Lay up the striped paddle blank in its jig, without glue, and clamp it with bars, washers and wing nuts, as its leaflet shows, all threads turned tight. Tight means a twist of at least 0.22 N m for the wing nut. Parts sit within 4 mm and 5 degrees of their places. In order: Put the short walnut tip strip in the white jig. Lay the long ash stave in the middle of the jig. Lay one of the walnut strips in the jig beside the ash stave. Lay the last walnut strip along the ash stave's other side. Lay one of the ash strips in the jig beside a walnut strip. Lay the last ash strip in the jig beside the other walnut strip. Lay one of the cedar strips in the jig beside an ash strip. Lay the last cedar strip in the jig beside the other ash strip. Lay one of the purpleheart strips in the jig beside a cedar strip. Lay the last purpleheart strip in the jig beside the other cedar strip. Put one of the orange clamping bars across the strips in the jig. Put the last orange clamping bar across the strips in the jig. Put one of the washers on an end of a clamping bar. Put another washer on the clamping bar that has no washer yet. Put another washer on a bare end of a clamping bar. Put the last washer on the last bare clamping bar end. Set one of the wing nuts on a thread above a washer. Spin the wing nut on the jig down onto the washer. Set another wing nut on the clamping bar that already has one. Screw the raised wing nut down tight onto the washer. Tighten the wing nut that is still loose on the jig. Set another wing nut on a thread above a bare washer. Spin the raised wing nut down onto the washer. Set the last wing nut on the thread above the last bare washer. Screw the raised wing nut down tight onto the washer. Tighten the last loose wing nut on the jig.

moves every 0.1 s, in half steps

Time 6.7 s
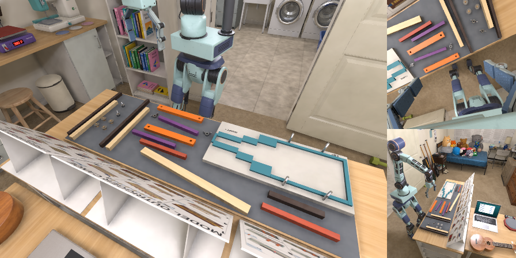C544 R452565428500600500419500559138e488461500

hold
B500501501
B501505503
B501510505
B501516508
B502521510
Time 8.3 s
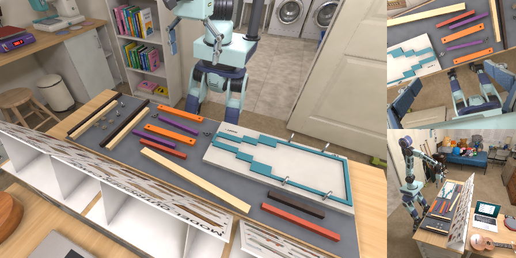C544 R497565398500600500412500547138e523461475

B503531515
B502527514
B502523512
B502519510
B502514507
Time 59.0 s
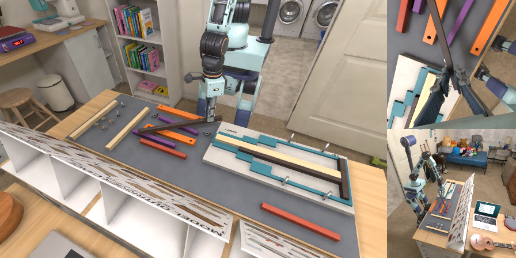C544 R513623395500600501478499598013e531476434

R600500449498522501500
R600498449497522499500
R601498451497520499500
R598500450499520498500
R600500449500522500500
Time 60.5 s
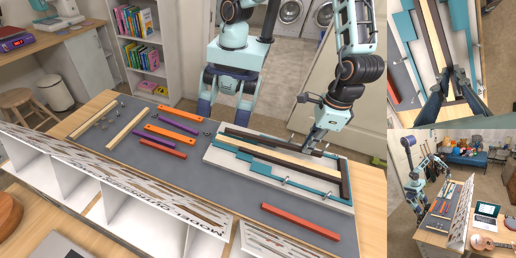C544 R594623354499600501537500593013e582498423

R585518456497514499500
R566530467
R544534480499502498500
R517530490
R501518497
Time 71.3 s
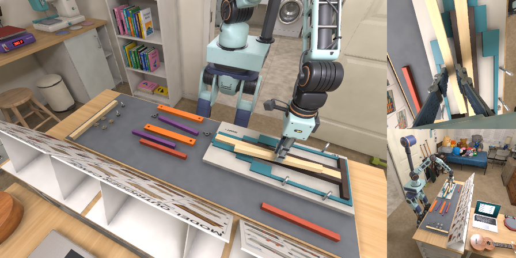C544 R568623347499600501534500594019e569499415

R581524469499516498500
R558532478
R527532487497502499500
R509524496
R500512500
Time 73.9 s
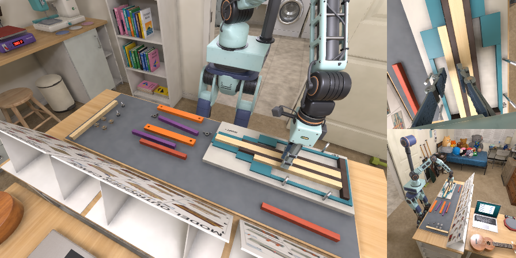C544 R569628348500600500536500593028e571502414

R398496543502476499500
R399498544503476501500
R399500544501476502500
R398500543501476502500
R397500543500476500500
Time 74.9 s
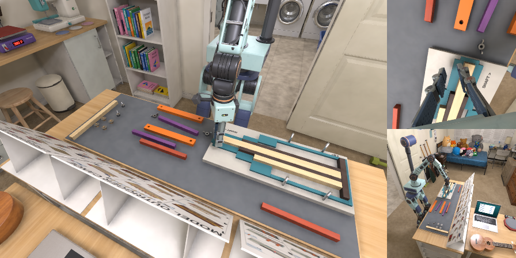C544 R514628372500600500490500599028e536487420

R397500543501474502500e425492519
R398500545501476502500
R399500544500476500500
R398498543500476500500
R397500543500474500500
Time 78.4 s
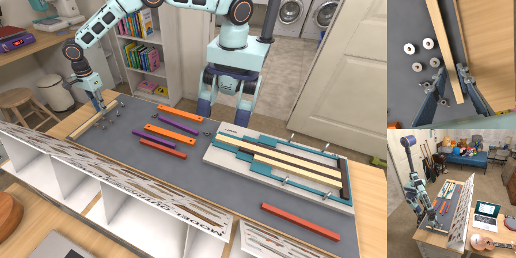C544 R384638428500600500409500541028e457530458

hold
hold
hold
R500500500500500500472
hold
hold
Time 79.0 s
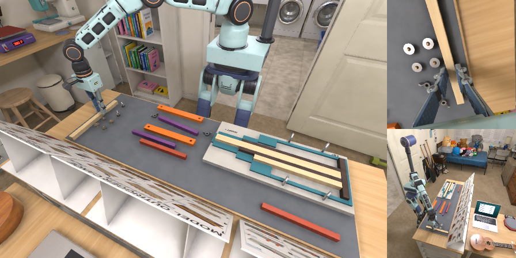C544 R384639428500600500409500541019e457530458

hold
hold
hold
R502486499
R505462497
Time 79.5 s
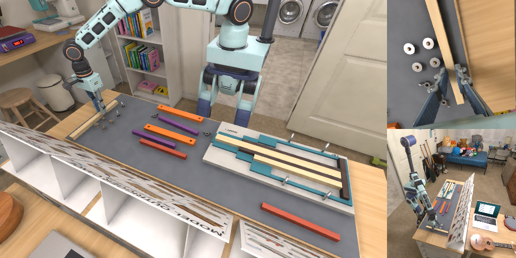C544 R384638428500600500409500541019e457530458

R526444490500504500500
R561442480500512500500
R586452471500518500500
R601474466500520500500
R608492466501522497500
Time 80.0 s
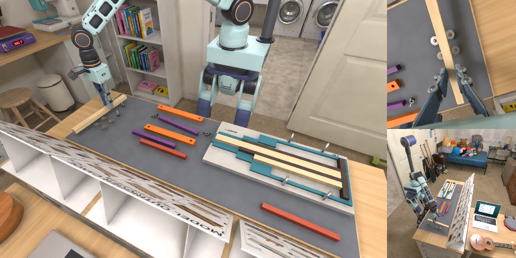C544 R401626422499600500414499552019e467507455

R608498466501522497500
R607498464501522497500
R607500464499522498500
R607500464499524498500
R608500466501524497500
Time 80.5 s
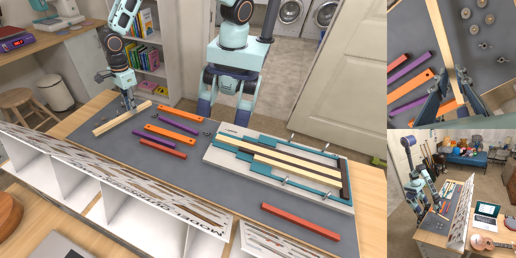C544 R430626413499600500428500569019e481493447

R605500465501522497500
R605500465500522500500
R608498466500522500500
R608498466501522497500
R605500465501522497500
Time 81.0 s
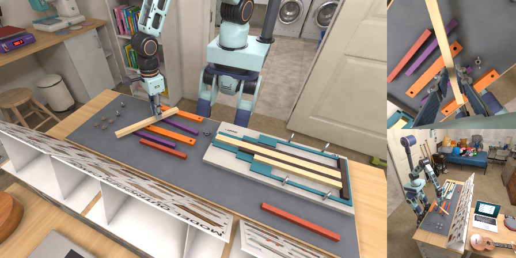C544 R459625403500600500444499583019e497485439

R607500464499522498500
R608500466500522500500
R607498464500524500500
R607500464499524498500
R607500464499522498500
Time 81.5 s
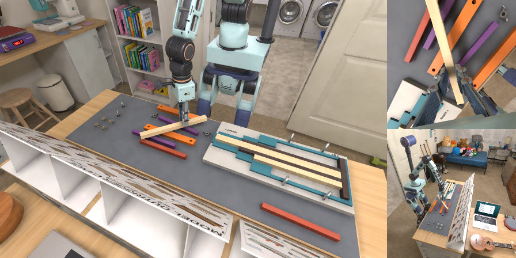C544 R487625393500600500463500593019e515481432

R606500467500522500500
R608500466500522500500
R607500464499522498500
R607498464499524498500e562502487
R605498465499524498500e563504488
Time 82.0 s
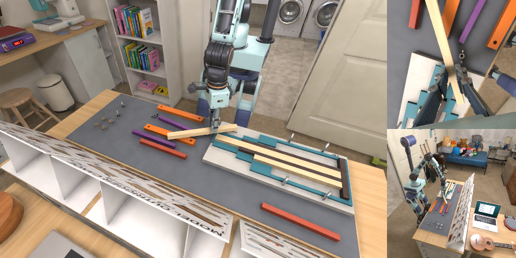C544 R516625384500600500484500599019e534481427

R608500466500522500500e567508489
R606500466500522500500
R607500464499522498500
R607500464499522498500
R606500467500522500500
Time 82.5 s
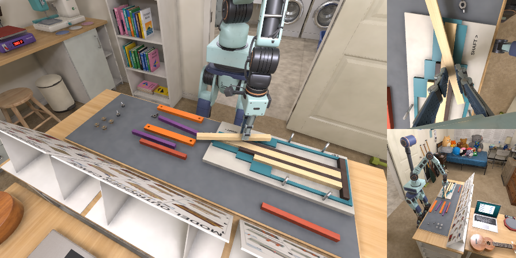C544 R545626374500600501505499600019e552484424

R608500466500524500500
R607500464497524499500
R607500464497522499500
R606498467500522500500
R608500466500522500500
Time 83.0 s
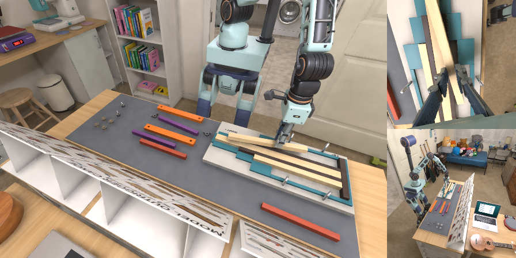C544 R574625365500600501527499596019e571491423

R605500465497522499500
R598506468497518499500
R580514474499514498500
R553522482
R523524492499502498500
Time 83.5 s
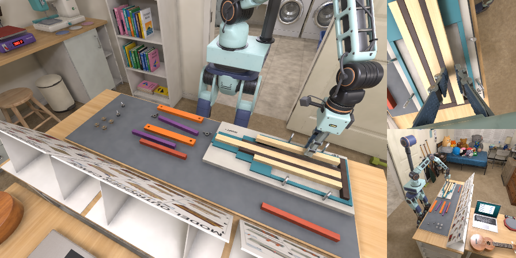C544 R597628357500600501541500591019e584501422

R504518498
hold
hold
hold
R502502495501500502500
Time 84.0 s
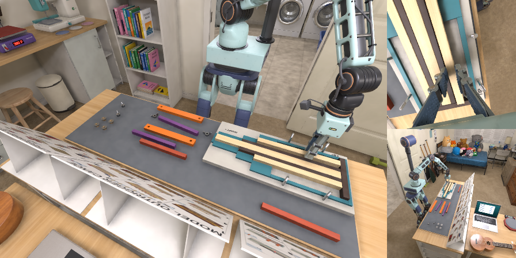C544 R597631357500600500541500591019e584502421

R504502489
R503504492
hold
R500504500
R500506500
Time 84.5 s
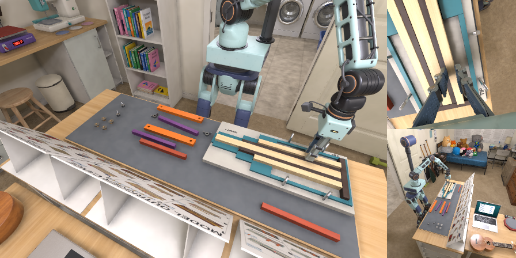C544 R598632355500600500541500591019e585504420

R500506500
hold
hold
R500502500500500500510
R500502500500500500506
hold
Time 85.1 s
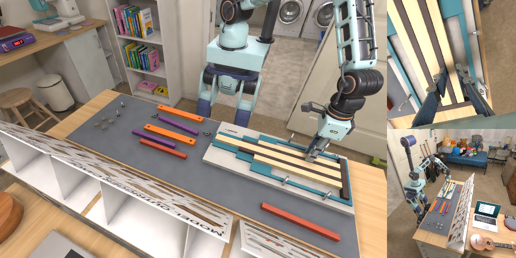C544 R598632356500600500541500591024e585504420

hold
R497488497
R492466493
R473448479
R445448462
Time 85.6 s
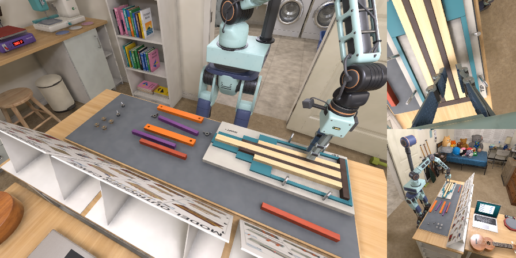C544 R595626353500600500541500591025e583501421

R421464444500502500500
R409484436
R409496436
R408500435
R405500434500502500500
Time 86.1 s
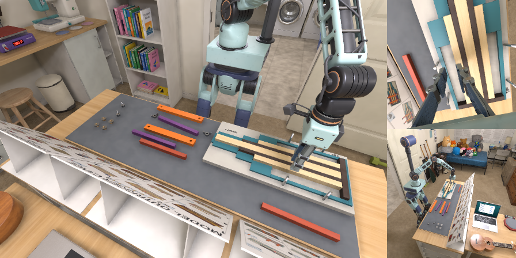C544 R572621337500600500542500591025e570505412

R405500434
R408500435
R408502435498502501500
R418502441
R435500455
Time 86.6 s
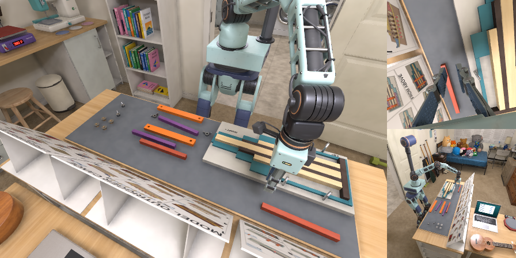C544 R548621320500600501544499590025e555518401

R461500472
R483500488
hold
hold
hold
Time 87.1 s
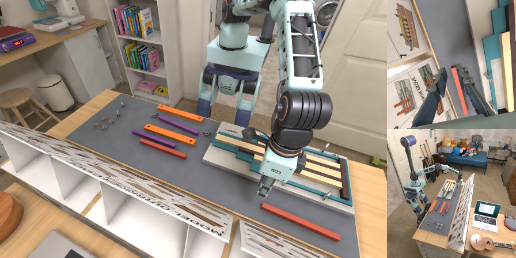C544 R542621317500600500544500590025e551522399

B500502500
B500507500
B500514500
B500521500
B501527500
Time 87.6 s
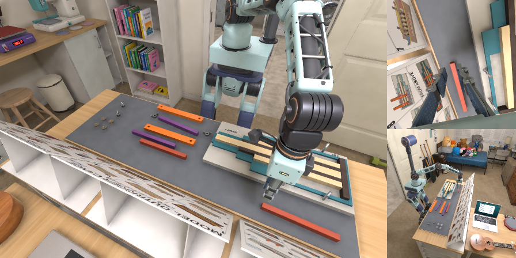C544 R547621314500600500544500590025e556522397

B501531500
B501533500
B500533500
B500532500
B500528500
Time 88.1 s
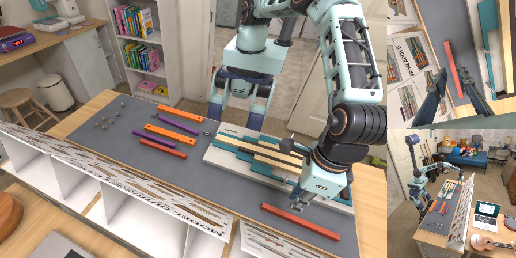C544 R563621307499600500544500590025e572522389

B501524500
B501518500
B500511500
hold
hold
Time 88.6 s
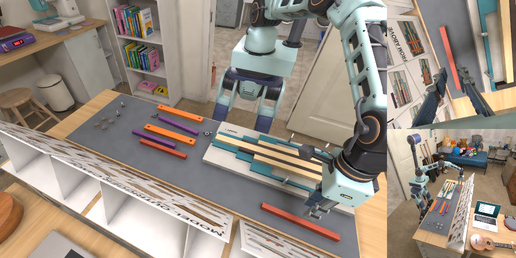C544 R571621303499600500544500590025e580522386

hold
hold
hold
R500526500
R500552500
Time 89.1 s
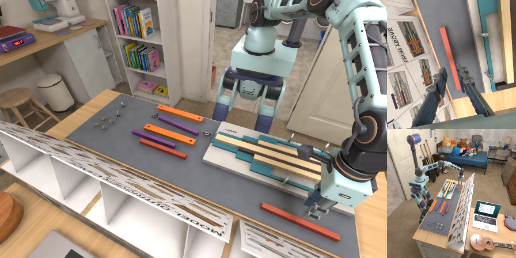C544 R570623303499600500544500590025e579523385

R502572499
R501574497
R500556500
R500530500
R500510500
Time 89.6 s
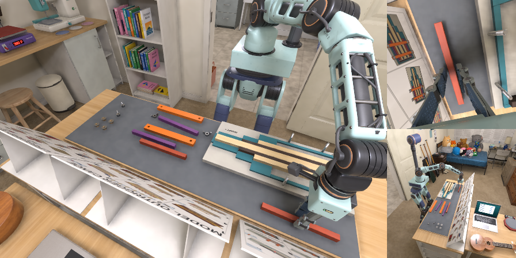C544 R571638303499600500544500590025e579533383

R500504500
hold
hold
R500500500500500500475
hold
hold
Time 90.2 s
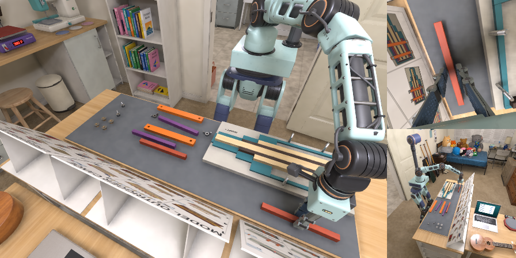C544 R571639303499600500544500590019e579533383

hold
hold
hold
R500496500
R500474500
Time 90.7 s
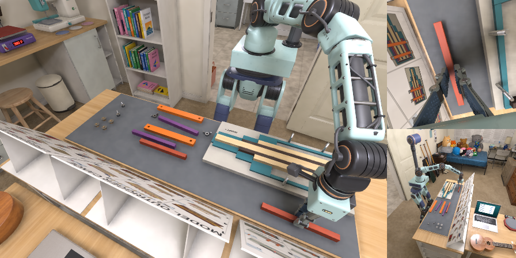C544 R571638303499600500544500590014e579533383

R500448500
R502418504
R506406513
R520422539
R535456570
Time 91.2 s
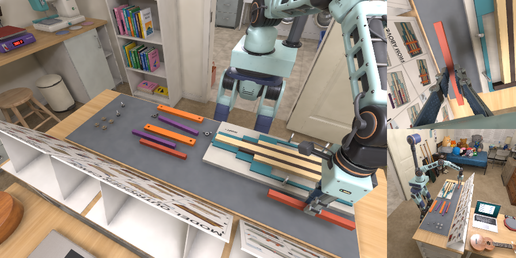C544 R572619307500600499544501590014e582516388

R544482590
R545496596503498501500
R545512596503496501500
R540528587
R527548558502498499500
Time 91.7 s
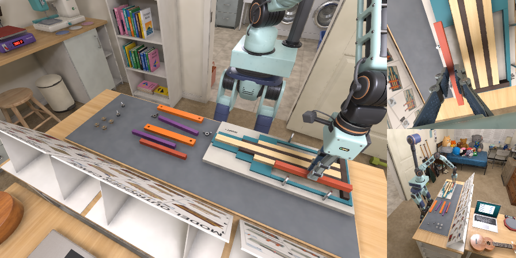C544 R584620331499600499542501591014e591497401

R511560524
R503552505
R500532500
R500512500500500500500
hold
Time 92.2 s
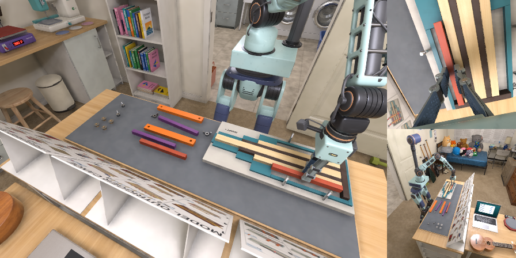C544 R586631335500600500541500591014e592501399

hold
hold
R507500501
R512502501
R510504502
hold
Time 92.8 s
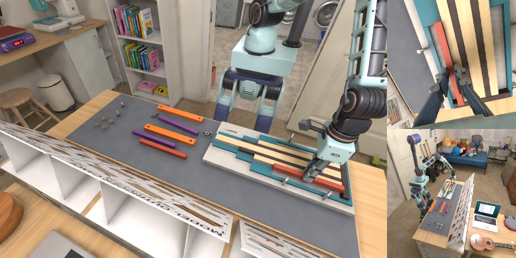C544 R587631335499600500541500591014e593501399

R502506499
R502508499
R500506500
hold
hold
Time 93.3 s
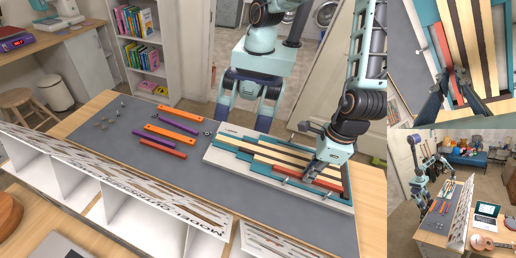C544 R587632335500600500541500591014e593502398

hold
R502500499500500500510
R502500499500500500509
hold
R499502503
R495498503
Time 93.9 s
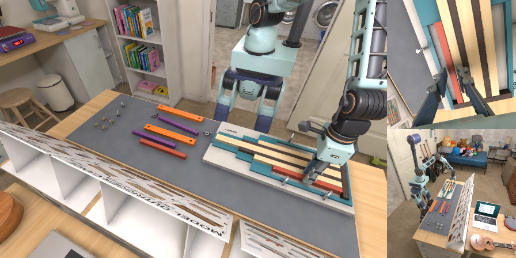C544 R587632334500600500541500591024e593502398

R479484507
R457474511
R428478520
R404488527
R396496528
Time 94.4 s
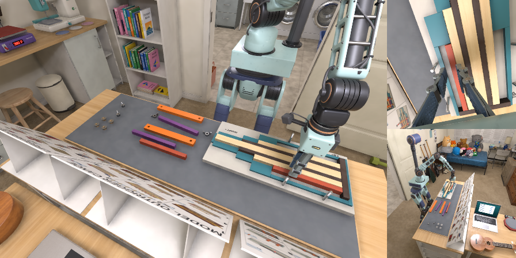C544 R573628339500600500541500591024e585496400

R396498528
R399500529
R396500528
R396500528
R397500530
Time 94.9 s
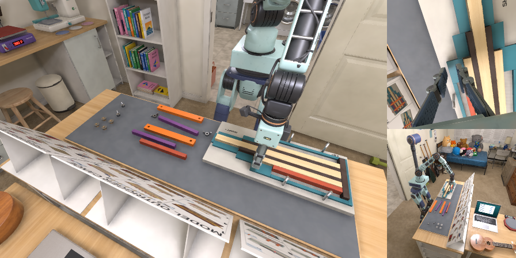C544 R545628347500600500541500591024e569493401

R399500529
R396500528
R396500528
R396500528
R399500529
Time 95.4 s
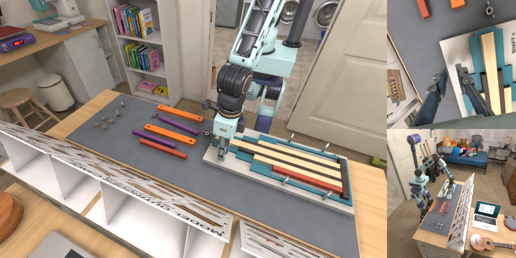C544 R517628354500600500541500591024e553493402

R399500529
R396500528
R397500530500498500500
R397502530
R404504527
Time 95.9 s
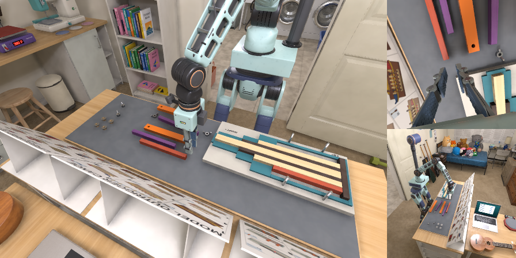C544 R489628363501600500540499591024e536497405

R420506522
R443508515
R473514508
R494518501
hold
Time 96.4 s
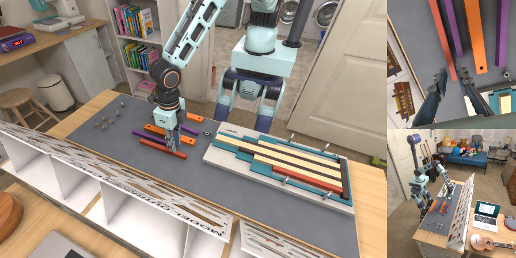C544 R477631366501600500540499591024e528502406

hold
hold
hold
R500520500
R500538500
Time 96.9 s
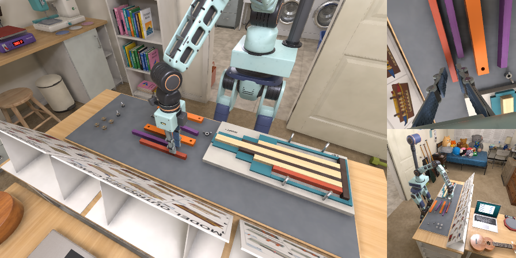C544 R477634366500600501541499591024e528503405

R500538500
R500524500
hold
R500504500
hold
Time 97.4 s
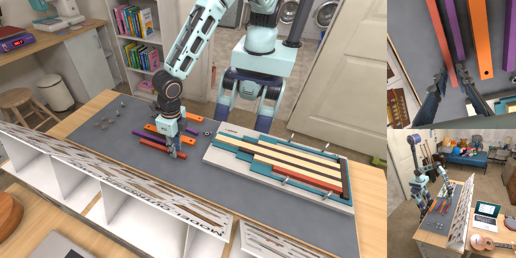C544 R477638366500600500541499591024e526507404

hold
R502500499498500501476
hold
hold
hold
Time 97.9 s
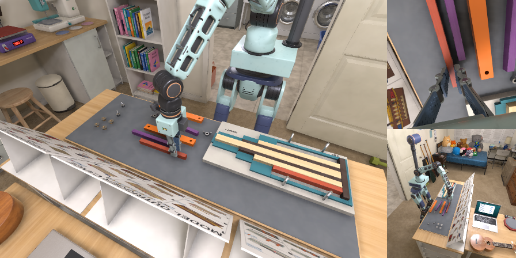C544 R477639366500600500541500591015e527507404

hold
hold
R500494500
R502474499
R509450500
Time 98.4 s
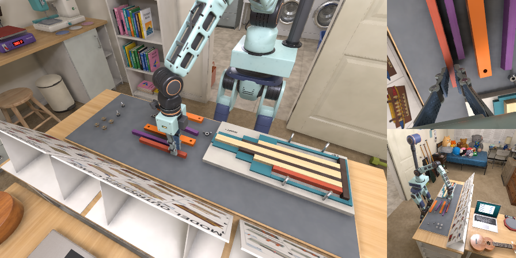C544 R477635366500600499541501591014e527505405

R534432497
R564430495
R589450492
R602476492
R609494492
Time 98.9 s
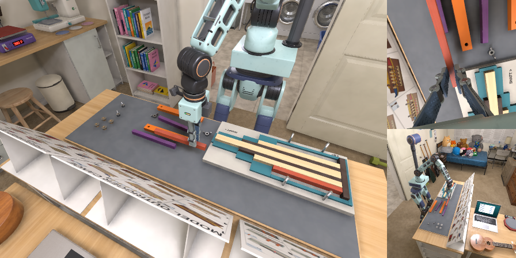C544 R498622364499600499541501591014e541491408

R613498492502502499500
R612500490
R612500490
R609500492
R611500493
